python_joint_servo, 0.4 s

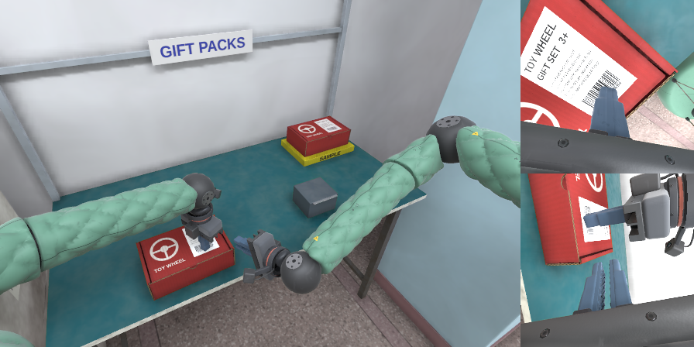R joints 82 16 -115 120 -5 -76 16, 654 184 140, 83 43 -34, 30 16 94, 8. L joints 87 53 -106 109 81 -73 3, 719 272 87, 1 0 -100, -82 -57 -1, 0. Torso joints 733. Base. Camera 148 303 773, 75 -26 -61, -32 -95 1
right.servo_j([1.433, 0.281, -2.014, 2.092, -0.092, -1.331, 0.273])
right.gripper.move(0.008)
left.servo_j([1.519, 0.922, -1.858, 1.907, 1.411, -1.266, 0.056])
left.gripper.move(0.000)
torso.move(0.733)
base.move(0.000, 0.000, 0.000)

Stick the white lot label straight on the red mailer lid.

right.servo_j([1.434, 0.281, -2.014, 2.094, -0.091, -1.333, 0.272])
right.gripper.move(0.009)
left.servo_j([1.531, 0.928, -1.846, 1.916, 1.425, -1.286, 0.055])
torso.move(0.732)
